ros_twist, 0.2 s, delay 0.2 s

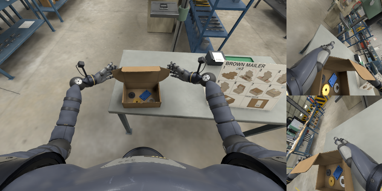R 576 -137 995, -1 96 -26, 93 -9 -35, 30, tips 56 104 75, 27 144 97, 4 153 102, -18 144 98, -39 123 85. L 579 153 990, 5 -98 -18, -94 -11 33, 28, tips 56 -104 74, 26 -140 101, 5 -153 103, -18 -145 97, -39 -121 88. Base. Head 0 59. Camera 119 0 1503, 52 0 -85, 0 -100 0

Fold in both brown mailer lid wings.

right_twist: {linear: {x: 0.002, y: 0.002, z: -0.002}, angular: {x: 0.02, y: -0.02, z: 0.01}}
right_gripper: {position: 0.029}
right_thumb: {thumb_x: 0.000, thumb_y: 0.000, thumb_z: 0.000}
right_index: {index_x: 0.000, index_y: 0.000, index_z: 0.000}
right_middle: {middle_x: 0.000, middle_y: 0.000, middle_z: 0.000}
right_ring: {ring_x: 0.000, ring_y: 0.000, ring_z: 0.000}
right_little: {little_x: 0.000, little_y: 0.000, little_z: 0.000}
left_twist: {linear: {x: 0.000, y: 0.000, z: 0.000}, angular: {x: 0.00, y: 0.00, z: 0.00}}
left_gripper: {position: 0.028}
left_thumb: {thumb_x: 0.000, thumb_y: 0.000, thumb_z: 0.000}
left_index: {index_x: 0.000, index_y: 0.000, index_z: 0.000}
left_middle: {middle_x: 0.000, middle_y: 0.000, middle_z: 0.000}
left_ring: {ring_x: 0.000, ring_y: 0.000, ring_z: 0.000}
left_little: {little_x: 0.000, little_y: 0.000, little_z: 0.000}
cmd_vel: {linear: {x: 0.000, y: 0.000}, angular: {z: 0.00}}
head: {pan: 0.00, tilt: 0.00}
